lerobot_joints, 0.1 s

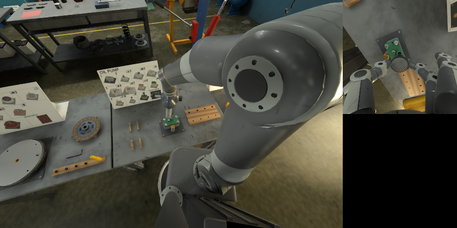R joints -41 7 -6 128 -13 52 21, 382 226 174, 0 -1 -100, 100 -1 0, 43, tips 0 -35 176, 30 98 175, 0 31 178, -30 94 177. Torso joints 759. Base. Head 8 60. Camera 6 166 791, 50 7 -87, 14 -99 0
{"j1.pos": -41.1, "j2.pos": 7.5, "j3.pos": -6.3, "j4.pos": 128.0, "j5.pos": -13.0, "j6.pos": 52.1, "j7.pos": 21.1, "grip.pos": 28, "thumb_x.pos": 0.0, "thumb_y.pos": -34.9, "thumb_z.pos": 175.7, "index_x.pos": 30.3, "index_y.pos": 98.0, "index_z.pos": 175.3, "middle_x.pos": 0.0, "middle_y.pos": 31.0, "middle_z.pos": 177.9, "ring_x.pos": -30.3, "ring_y.pos": 94.3, "ring_z.pos": 176.5, "t1.pos": 758.7, "forward.pos": 0.0, "left.pos": 0.0, "turn_left.pos": 0.0, "pan.pos": 8.0, "tilt.pos": 60.0}

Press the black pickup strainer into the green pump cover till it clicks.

{"j1.pos": -41.0, "j2.pos": 7.5, "j3.pos": -6.2, "j4.pos": 128.0, "j5.pos": -12.4, "j6.pos": 51.9, "j7.pos": 20.7, "grip.pos": 18, "thumb_x.pos": 0.0, "thumb_y.pos": -25.1, "thumb_z.pos": 173.4, "index_x.pos": 30.3, "index_y.pos": 98.2, "index_z.pos": 175.2, "middle_x.pos": 0.0, "middle_y.pos": 16.3, "middle_z.pos": 173.8, "ring_x.pos": -30.3, "ring_y.pos": 95.0, "ring_z.pos": 176.0, "t1.pos": 758.7, "forward.pos": 0.1, "left.pos": 0.1, "turn_left.pos": 0.0, "pan.pos": 8.0, "tilt.pos": 59.9}
